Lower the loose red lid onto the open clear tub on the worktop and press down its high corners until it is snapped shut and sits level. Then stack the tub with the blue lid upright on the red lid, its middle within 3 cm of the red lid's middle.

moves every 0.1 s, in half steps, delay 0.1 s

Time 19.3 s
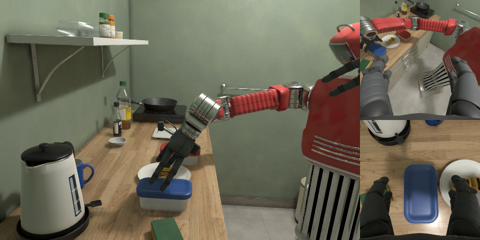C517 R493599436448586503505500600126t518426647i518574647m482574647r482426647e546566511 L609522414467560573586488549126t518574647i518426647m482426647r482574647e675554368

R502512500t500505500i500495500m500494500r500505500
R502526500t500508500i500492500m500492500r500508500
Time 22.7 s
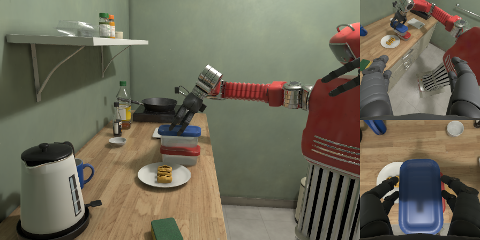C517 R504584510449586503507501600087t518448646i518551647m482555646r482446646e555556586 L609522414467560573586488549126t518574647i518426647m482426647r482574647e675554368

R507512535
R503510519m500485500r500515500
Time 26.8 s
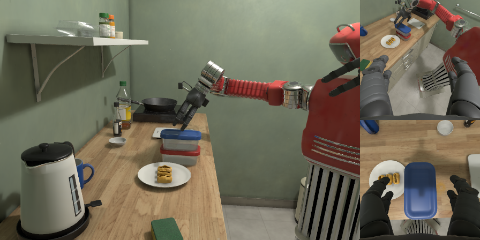C517 R508577517451587503507500600126t518429646i518571647m482570647r482429647e557554589 L609522414467560573586488549126t518574647i518426647m482426647r482574647e675554368

R519472505
hold
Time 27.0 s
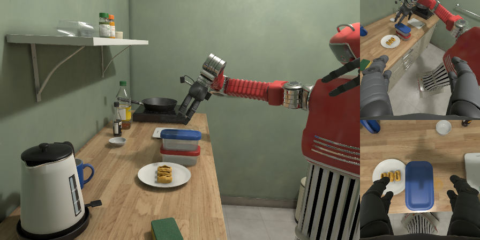C517 R511573518453588503507501600126t518429646i518571647m482570647r482429647e556553589 L609522414467560573586488549126t518574647i518426647m482426647r482574647e675554368

hold
R502498500
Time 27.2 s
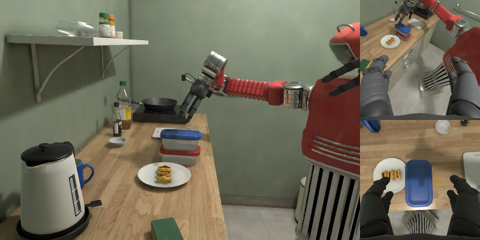C517 R511573518453588503507500600126t518429646i518571647m482570647r482429647e556553589 L609522414467560573586488549126t518574647i518426647m482426647r482574647e675554368

hold
hold
R502498500
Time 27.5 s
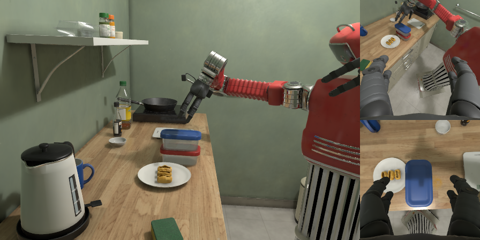C517 R512573518453588503507500600126t518429646i518571647m482570647r482429647e556553589 L609522414467560573586488549126t518574647i518426647m482426647r482574647e675554368

hold
hold
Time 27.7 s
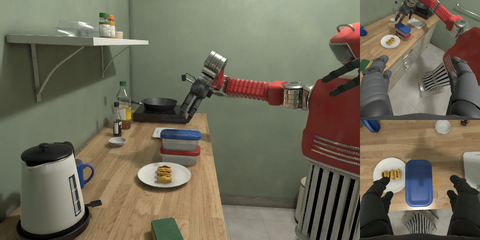C517 R512573518453588503507500600126t518429646i518571647m482570647r482429647e556553589 L609522414467560573586488549126t518574647i518426647m482426647r482574647e675554368

hold
hold
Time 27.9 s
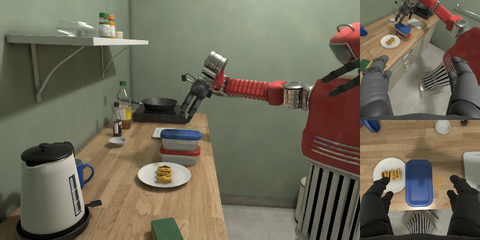C517 R512573518453588503507500600126t518429646i518571647m482570647r482429647e556553589 L609522414467560573586488549126t518574647i518426647m482426647r482574647e675554368

hold
hold
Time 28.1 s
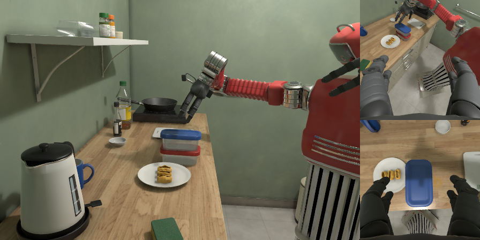C517 R512573518453588503507500600126t518429646i518571647m482570647r482429647e556553589 L609522414467560573586488549126t518574647i518426647m482426647r482574647e675554368

done
